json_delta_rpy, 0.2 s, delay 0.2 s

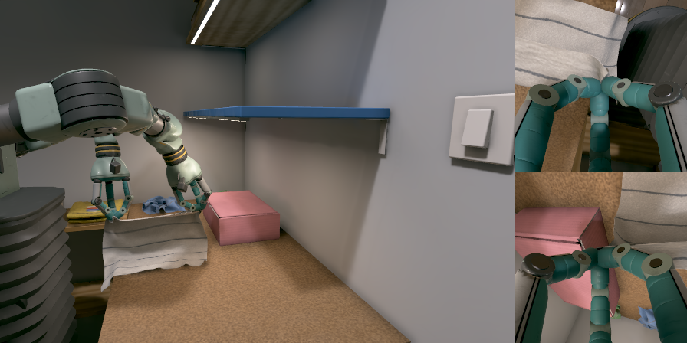R 574 45 139, 37 25 -89, -79 60 -16, 0, tips 0 -8 144, 6 0 141, -9 4 143. L 356 26 130, 6 -23 -97, -65 -75 13, 0, tips 0 9 143, 5 -5 143, -5 -5 143. Base. Camera 529 -835 385, 23 96 -17, 97 -23 1

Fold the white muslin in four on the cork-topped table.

{"right": {"position": {"x": -1.2, "y": 15.3, "z": -13.7}, "rotation": {"roll": 0.1, "pitch": 0.8, "yaw": 0.2}, "grip": 0.07}, "left": {"position": {"x": -1.0, "y": 14.6, "z": -12.5}, "rotation": {"roll": 0.8, "pitch": 0.4, "yaw": 0.0}, "grip": 0.08}}
